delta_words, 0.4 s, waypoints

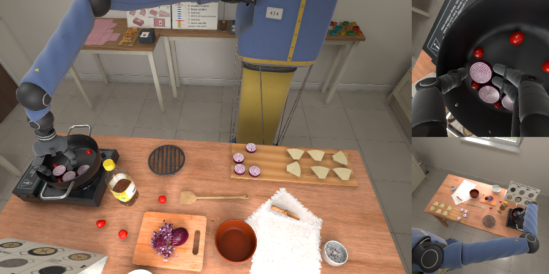R -633 830 536, -20 97 -14, 79 24 57, 54, tips 0 -39 177, 15 37 178, -15 38 177. Base. Camera 970, -2 77 64, 100 3 0

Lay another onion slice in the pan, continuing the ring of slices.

R right 3 up 35 tipaway 0 open 1t500500500i500500500m500501501 B500500500
